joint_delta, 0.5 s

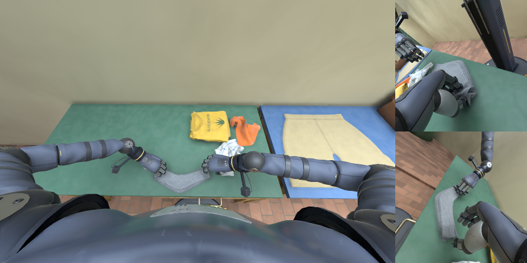R joints 41 53 -90 125 47 -32 -7, 287 -56 903, 2 14 -99, 14 98 14, 35, tips 15 22 125, 21 71 125, 4 71 125, -13 73 122, -28 74 109. L joints 45 61 -95 97 114 -46 -104, 293 227 816, -4 -9 -99, 40 91 -10, 3, tips 17 -44 119, 21 -61 123, 4 -65 123, -12 -65 122, -28 -67 110. Torso joints 832. Base. Head 3 58. Camera 119 3 1529, 53 3 -85, 5 -100 0

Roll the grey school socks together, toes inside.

R500500500500500500500501t500500500i500500500m500500500r500500500l500500500 L499498499503496504506497t500495499i500506499m501505500r500504500l500504500 B500500500 E499500
